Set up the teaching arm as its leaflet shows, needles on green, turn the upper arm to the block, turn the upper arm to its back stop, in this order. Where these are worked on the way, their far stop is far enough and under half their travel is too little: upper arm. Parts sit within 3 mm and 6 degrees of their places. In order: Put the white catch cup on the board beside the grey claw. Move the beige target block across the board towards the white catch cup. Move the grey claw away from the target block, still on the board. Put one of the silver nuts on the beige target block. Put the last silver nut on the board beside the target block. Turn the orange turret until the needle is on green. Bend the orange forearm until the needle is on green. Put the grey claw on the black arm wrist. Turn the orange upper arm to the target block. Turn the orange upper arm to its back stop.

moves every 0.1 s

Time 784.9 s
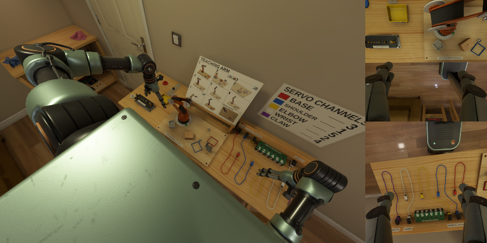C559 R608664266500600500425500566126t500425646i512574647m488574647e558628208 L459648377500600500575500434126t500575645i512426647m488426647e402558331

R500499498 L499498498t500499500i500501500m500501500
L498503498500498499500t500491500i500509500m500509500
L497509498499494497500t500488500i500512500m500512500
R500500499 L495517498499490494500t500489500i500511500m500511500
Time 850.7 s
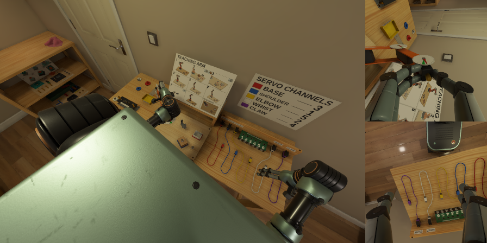C558 R609664267500600500425500566126t500425646i512574647m488574647e558628209 L468639394466528590486404525017t500518645i512483645m488484645e429623287

L498507501510500506500
L497506502507500504500
L497504502505500502500
L497504503503500501500t500474486
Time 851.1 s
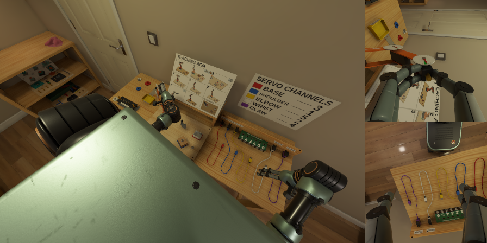C558 R609664267500600500425500566126t500425646i512574647m488574647e558628210 L468640394465516592492401514017t500518645i512483645m488484645e433625283

hold
hold
hold
L497503503502500501500
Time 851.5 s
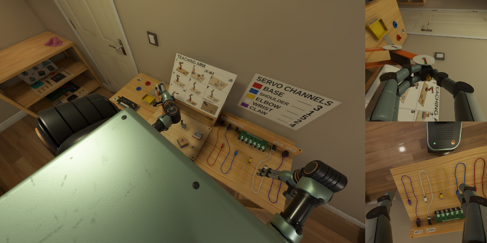C558 R609664267500600500425500566126t500425646i512574647m488574647e558628210 L468640394465515593493401513017t500518645i512483645m488484645e433625283

L497504503503500502500
L497504503504500502500
L497504503504500502500
L497504503504500502500i500518494
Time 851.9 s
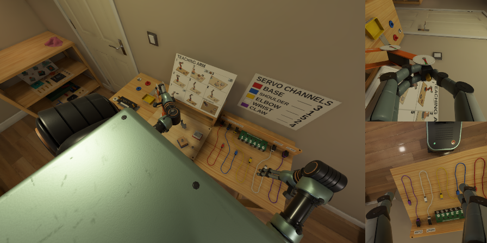C558 R609664267500600500425500566126t500425646i512574647m488574647e558628210 L468640394465509593495400508017t500518645i512483645m488484645e434625282

L497504503503500502500
L497503503502500501500
L496503504501500501500
hold
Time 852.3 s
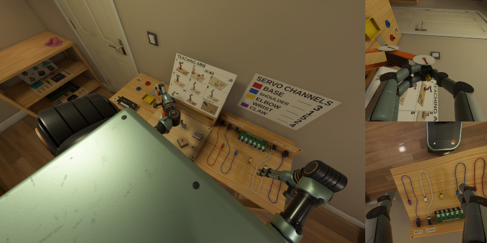C558 R609664267500600500425500566126t500425646i512574647m488574647e558628210 L468641394465505593498400504017t500518645i512483645m488484645e435626281

hold
L497503503
hold
L497504503t500480491i500514496m500512496
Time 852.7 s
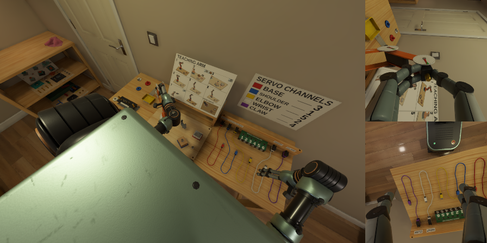C558 R609664267500600500425500566126t500425646i512574647m488574647e558628210 L468641394465505593498400504017t500517645i512483646m488484645e435626281

L497503503497499498500t500493498i500505499m500504499
L497502502493499496500t500501500i500499500m500499500
L497501502491500495500t500502500i500498500m500498500
L497500501491500495500t500503500i500496500m500497500
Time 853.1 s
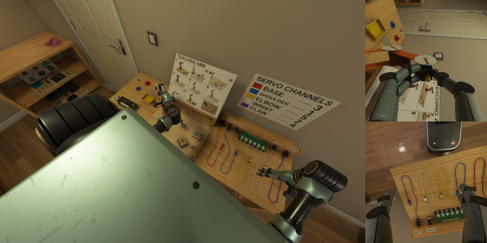C559 R609664266500600500425500566126t500425646i512574647m488574647e558628209 L468641394465513593493401512021t500520645i512482646m488483646e434625282

L498499499490500495500t500503500i500495500m500496500
L500497497491500495500t500509500i500489501m500490501
L502496493494500497500i500488501
L505495489i500492500
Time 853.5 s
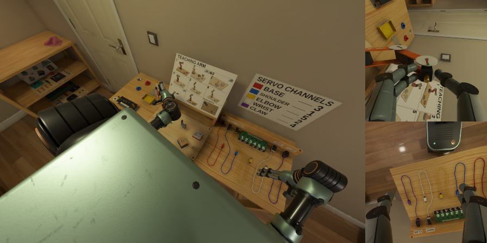C559 R609664266500600500425500566126t500425646i512574647m488574647e559628208 L468641392466526590487404523036t500527645i512473647m488475646e431624284

L509494485499499498500i500498500m500496500
L511494482499499496500
L513496481499498492500
L514499483497496488500
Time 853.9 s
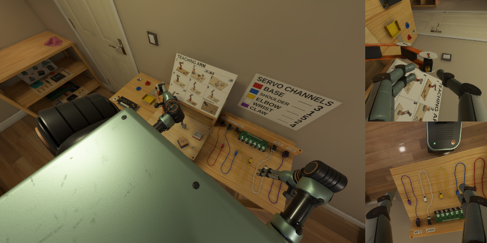C559 R609664266500600500425500566126t500425646i512574647m488574647e558628209 L472639387466529589483405525042t500530645i512471646m488471646e436626278

L515504486496495485500
L516508488496494483500
L515511490495493482500
L514513491495493482500
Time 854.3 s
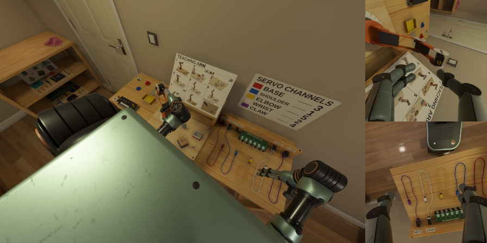C559 R609664266500600500425500566126t500425646i512574647m488574647e558628209 L480642381467543584457414527042t500530645i512471647m488471646e444628275

L512515491495492483500
L511516492495491484500
L511516492495491484500
L511516493495491484500
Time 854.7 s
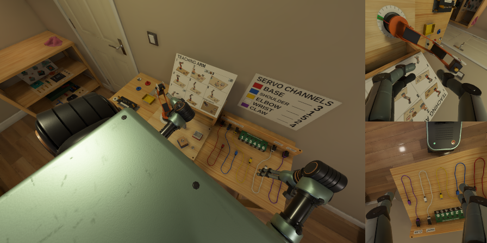C559 R609664266500600500425500566126t500425646i512574647m488574647e558628209 L485650378469557577434429526042t500530645i512471647m488471646e450629275

L509517494494490484500
L509518494494489484500
L508518494494489485500
L508518494494489486500
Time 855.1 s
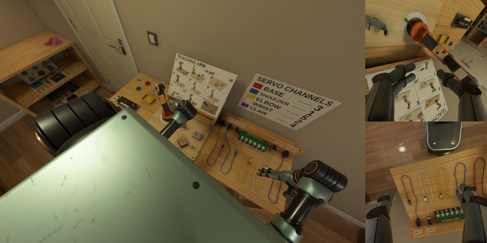C559 R609664266500600500425500566126t500425646i512574647m488574647e558628209 L489657375472568568418446520042t500530645i512471647m488471646e452629278

L508518495494488486500
L508518496494488486500
L507519496494487487500
L507519495494487487500
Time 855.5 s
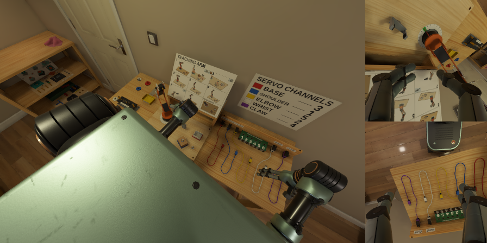C559 R608664266500600500425500566126t500425646i512574647m488574647e558628209 L493666373476579556406467506042t500530645i512471647m488471646e454629282

L507520495493486488500
L506519496493486488500
L506519496493486488500
L506519496493486489500
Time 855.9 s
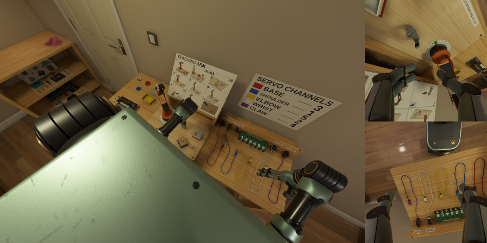C559 R608664266500600500425500566126t500425646i512574647m488574647e558628209 L495674372480587545402482490042t500530645i512471647m488471646e454628287

L506519497493485490500
L506520497492485490500
L505520497492485491500
L505521496492484492500
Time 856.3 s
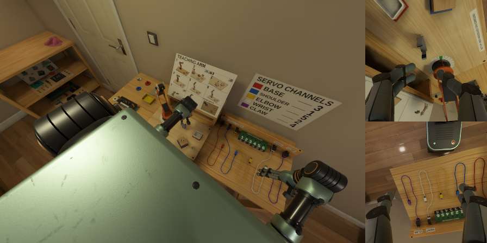C559 R608664266500600500425500566126t500425646i512574647m488574647e558628208 L499685370485594529406495467042t500530645i512471647m488471646e456628292

L505519497492485492500
L504518497492485493500
L503516498493487494500
L502513498495490495500
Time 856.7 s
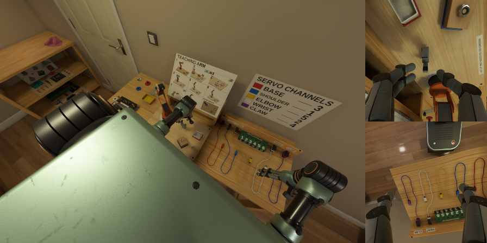C559 R608664266500600500425500566126t500425646i512574647m488574647e558628208 L501692369489598517414499450042t500530645i512471647m488471646e457626297

L501508499497493497500
L500504499498496498500
L500501499
hold
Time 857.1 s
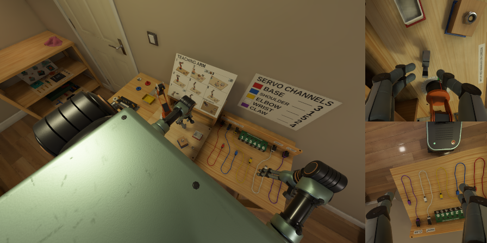C559 R608664266500600500425500566126t500425646i512574647m488574647e558628208 L501696369492599512418500442042t500530645i512471647m488471646e458626299

hold
hold
hold
L499500500
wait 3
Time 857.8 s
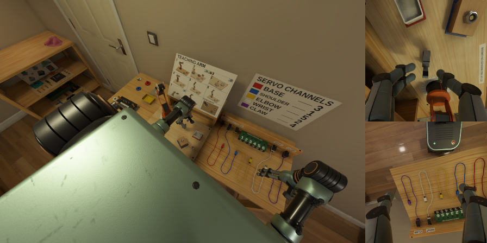C559 R608664266500600500425500566126t500425646i512574647m488574647e558628208 L501696369492599512418500442042t500530645i512471647m488471646e458626299

L500505500
L500513500500501500500
L500520499
L499524499
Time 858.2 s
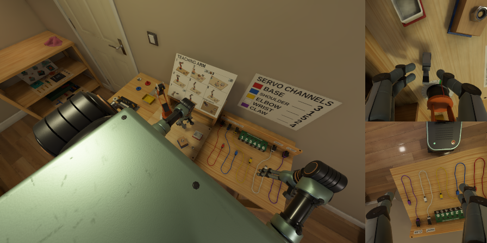C559 R608664266500600500425500566126t500425646i512574647m488574647e558628208 L501701369492599512418500443042t500530645i512471647m488471646e459626300

L499525499
L500522499500500500500
L500517499
L500511499
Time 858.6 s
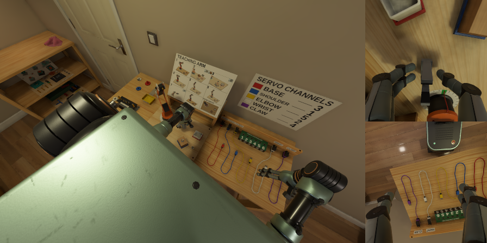C559 R608664266500600500425500566126t500425646i512574647m488574647e558628208 L501711369492599511418500443042t500530645i512471647m488471646e463625301

L500505499
L499502499
L499501499
hold
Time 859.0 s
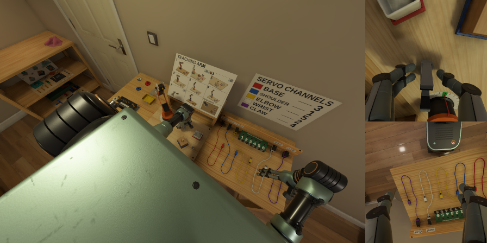C559 R608664266500600500425500566126t500425646i512574647m488574647e558628208 L501713369492599511418500443042t500530645i512471647m488471646e464625302

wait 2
Lt500496500i500505500m500505500
hold
Lt500496500i500505500
Lt500496500i500505500m500505500
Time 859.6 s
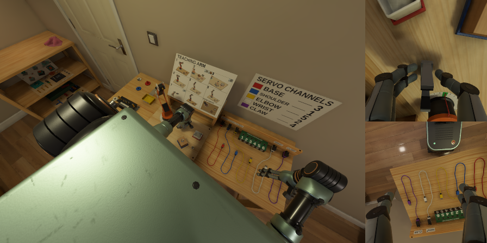C559 R608664266500600500425500566126t500425646i512574647m488574647e558628208 L501713369492599512418500443035t500527645i512475646m488475646e463625302

Lt500496500i500505500m500504500
Lt500496500i500505500m500505500
Lt500496500i500505500m500505500
Lt500496500i500505500m500504500
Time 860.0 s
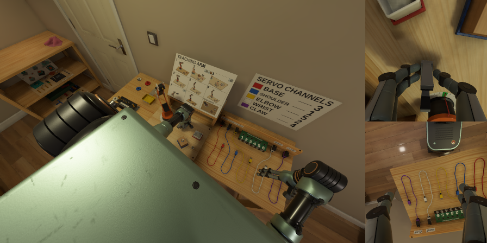C559 R608664266500600500425500566126t500425646i512574647m488574647e558628208 L501713369492599512418500443024t500522645i512481647m488480646e463625302

Lt500496500i500505500m500505500
Lt500496500i500505500m500505500
Lt500499500i500501500m500501500
Lt500490496i500507497m500507497
Lt500481491i500515493m500514494
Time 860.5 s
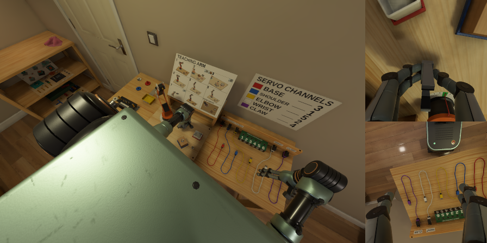C559 R608664266500600500425500566126t500425646i512574647m488574647e558628208 L501713369492599512418500443019t500519645i512484647m488483647e463625302

Lt500474487i500520491m500519491
hold
Lm500519492
hold
hold
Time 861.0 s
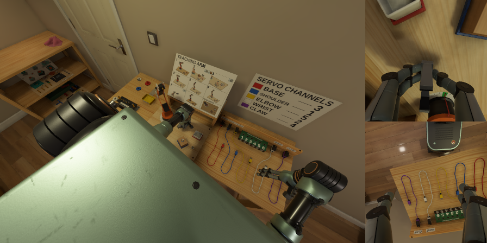C559 R608664266500600500425500566126t500425646i512574647m488574647e558628208 L501713369492599512418500443016t500517644i512485646m488484646e464625302

L499493499
L499487499501498501500
L499480499504494502500
L499475499507491503500
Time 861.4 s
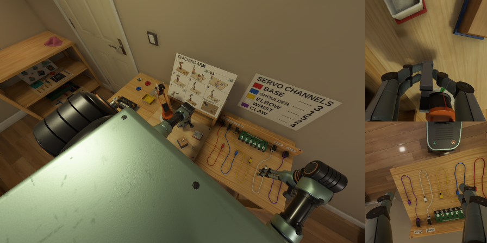C559 R608664266500600500425500566126t500425646i512574647m488574647e558628208 L501708369490599514420500440016t500517644i512485646m488484646e462625300

L497472499509488503500
L497471500511485503500
L496472500512484503500
L496472501512485503500
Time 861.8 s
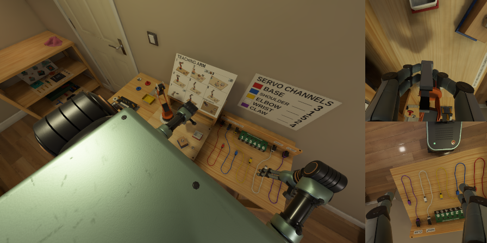C559 R608664266500600500425500566126t500425646i512574647m488574647e558628208 L500697370482595525434507425016t500517644i512485646m488484646e461627294

L495472501512485503500
L495472500512486503500
L494472500513486502500
L494472501514486501500
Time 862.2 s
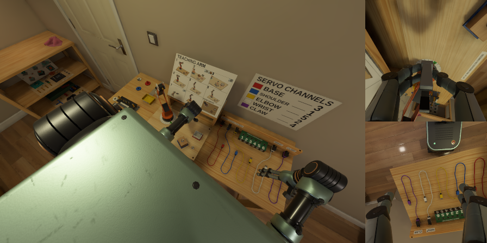C559 R608664266500600500425500566126t500425646i512574647m488574647e558628208 L497685370472589537450520416016t500517644i512485646m488484646e462628288

L493472502514486501500
L493472501514486500500
L492472502515487500500
L492473502515488500500
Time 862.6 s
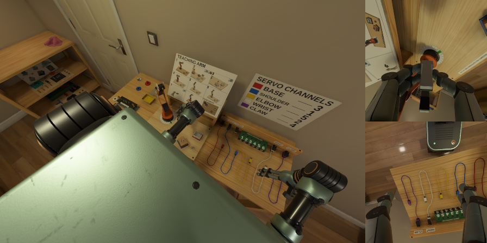C559 R608664266500600500425500566126t500425646i512574647m488574647e558628209 L494673372463580548468538413016t500517644i512485646m488484646e463629284

L492473502516488499500
L492473502516488498500
L491474502516489498500
L490473503516489498500
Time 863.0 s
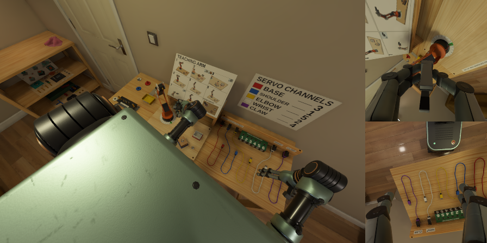C559 R608664266500600500425500566126t500425646i512574647m488574647e558628209 L491662373456568558483558420016t500517644i512485646m488484646e465629279

L490474504516490498500
L490474504517490497500
L489475504517491497500
L488475504517491497500
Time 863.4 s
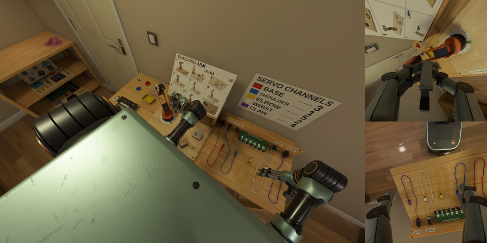C559 R608664266500600500425500566126t500425646i512574647m488574647e558628209 L486651376449555566497576435016t500517644i512485646m488484646e465629277

L486476505517492496500
L485477506518492496500
L484479507517493496500
L484482507516494496500
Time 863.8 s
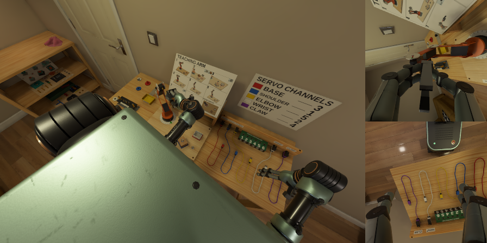C559 R608664266500600500425500566126t500425646i512574647m488574647e558628209 L480641379444540572508590456016t500517644i512485646m488484646e462629277

L485487508514496496500
L487491507512497497500
L491495505508498498500
L495499503505498499500
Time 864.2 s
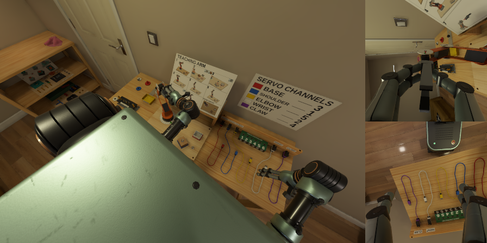C559 R609664266500600500425500566126t500425646i512574647m488574647e558628209 L475637382442530576514595473016t500517644i512485646m488484646e457629278

L497500501
hold
hold
hold
L499499500
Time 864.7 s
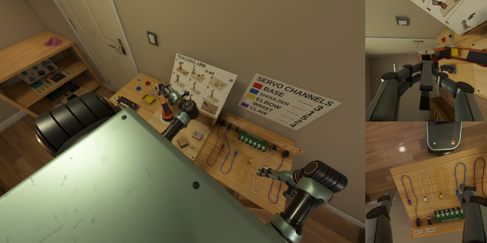C559 R609664266500600500425500566126t500425646i512574647m488574647e558628209 L474637382441529575515596475016t500517644i512485646m488484646e456629279

L498500502501501500500
L497500504
L496501504501501501500
L497500504501500501500
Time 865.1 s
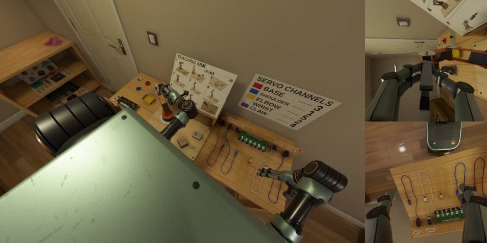C559 R608664266500600500425500566126t500425646i512574647m488574647e558628209 L474637384442528576514596476016t500517644i512485646m488484646e455629280

L497500503501500501500
L497500504501500500500
L497501504
L497500504
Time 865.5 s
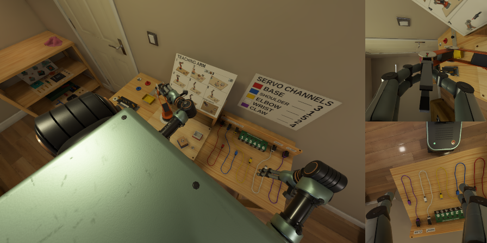C559 R608664266500600500425500566126t500425646i512574647m488574647e558628209 L472638386441526577513596477016t500517644i512485646m488484646e454629282

L497500503t500476489i500520491
L497500503
L497500503
L497500502
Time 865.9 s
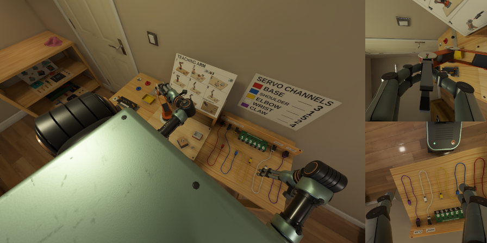C559 R608664266500600500425500566126t500425646i512574647m488574647e558628209 L471638388441526577514596477016t500517644i512485646m488484646e452629284

L497500502
L497500502
L497500502
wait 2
L498500501
L498499500
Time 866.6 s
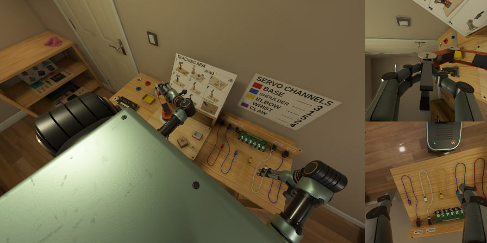C559 R608664266500600500425500566126t500425646i512574647m488574647e558628209 L471638388441526577513596477016t500517644i512485646m488484646e452629285

L499499499
L499499498
hold
L499499498
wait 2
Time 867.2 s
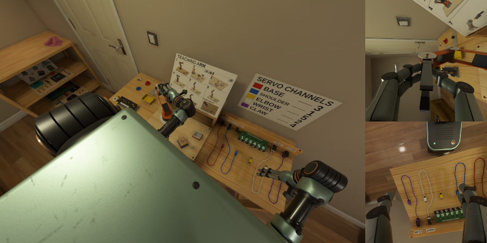C559 R608664266500600500425500566126t500425646i512574647m488574647e558628208 L472638388442526577513596477016t500517644i512485646m488484646e452629284

L499498499499500499500
L498497500497500498500
L498496500496500498500
L498496501496500498500
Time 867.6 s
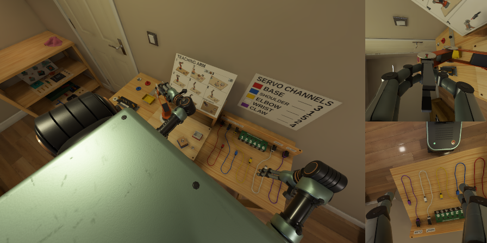C559 R608664266500600500425500566126t500425646i512574647m488574647e558628208 L471638388442531575516595473016t500518645i512485646m488485646e452628285

L498496501497500498500
L498497501498500498500
hold
hold
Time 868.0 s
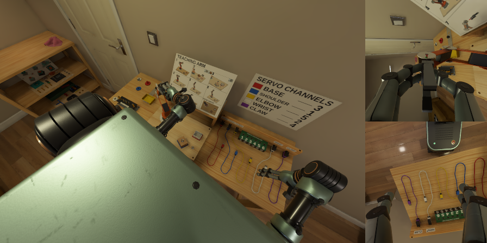C559 R608664266500600500425500566126t500425646i512574647m488574647e558628209 L471637388443534574518594470016t500518645i512485646m488485646e451628287

L498498500499500500500
L498497500498500499500
L498497500498500499500
L499497499498500499500
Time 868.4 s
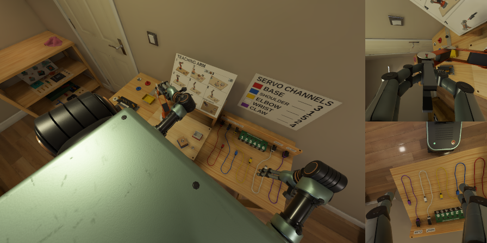C559 R608664266500600500425500566126t500425646i512574647m488574647e558628208 L471637388443537574518593468016t500518645i512485646m488485646e450628287

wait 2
L499498499
hold
Lt500480492i500514495m500513495
L499499499502500501500t500493498i500505499m500505499
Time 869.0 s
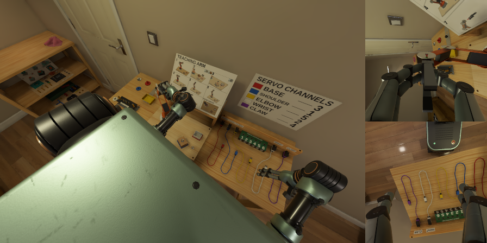C559 R608664266500600500425500566126t500425646i512574647m488574647e558628208 L471637388443537573519593468016t500519645i512485646m488485646e450628288

L499500498504500502500t500501500i500499500m500499500
L500500497t500502500i500498500m500498500
L500500497t500503500i500497500m500497500
L500499496t500504500i500496500m500496500
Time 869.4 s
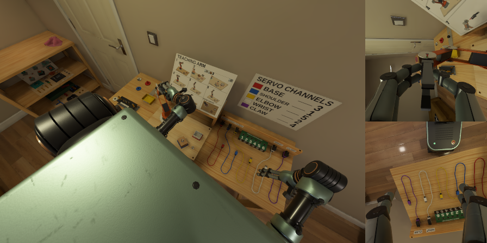C559 R608664266500600500425500566126t500425646i512574647m488574647e558628208 L472637388442534575517594471023t500522646i512482646m488482646e451628286

L501498495t500512500i500487500m500487500
L503497493t500519500i500479500m500479500
L505495489t500520500i500477500m500477500
L508493484m500484500
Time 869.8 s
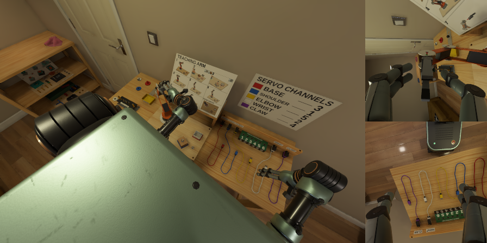C559 R609664266500600500425500566126t500425646i512574647m488574647e558628208 L473636384443534574517594470062t500541646i512462647m488462646e453629283

L510491480
L511490478501500499500
L511488479501500497500
L511483481500499493500
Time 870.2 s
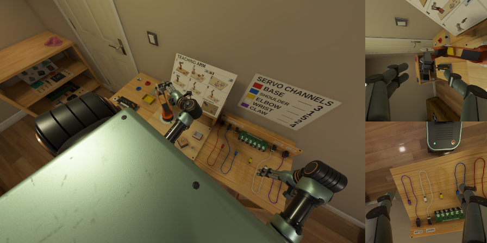C559 R608664266500600500425500566126t500425646i512574647m488574647e558628209 L478631376444535575520594471071t500545646i512457646m488457646e460629274

L510478486499497489500
L509474496499496485500
L507472506499495482500
L504476516498494482500
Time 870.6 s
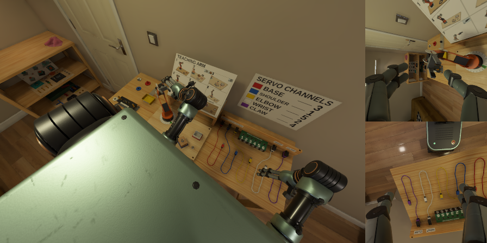C559 R608664266500600500425500566126t500425646i512574647m488574647e558628209 L482621376449549571543586472072t500545646i512456646m488457646e466629278

L501482523498493482500
L498490528497493482500
L495497529496492482500
L492503529495491482500
